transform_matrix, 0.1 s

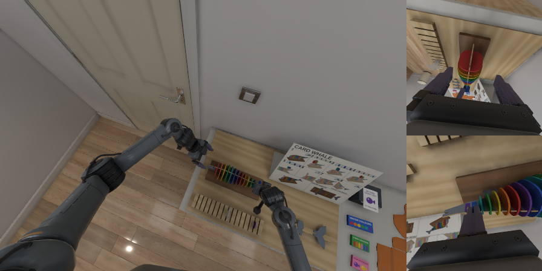R 330 -275 158, 25 -6 -97, 24 97 0, 3. L 440 18 219, -14 -51 -85, 97 -26 -1, 94. Base. Camera 218 8 1041, 39 5 -92, 13 -99 0
right matrix: -0.937 0.243 0.251 0.330 0.234 0.970 -0.063 -0.275 -0.259 0.000 -0.966 0.158; gripper: 0.003
left matrix: 0.216 0.966 -0.142 0.440 0.822 -0.258 -0.508 0.018 -0.528 -0.007 -0.849 0.219; gripper: 0.094
base: 0.000 0.000 0.000

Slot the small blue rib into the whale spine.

right matrix: -0.937 0.242 0.252 0.329 0.234 0.970 -0.064 -0.275 -0.260 -0.001 -0.966 0.145; gripper: 0.000
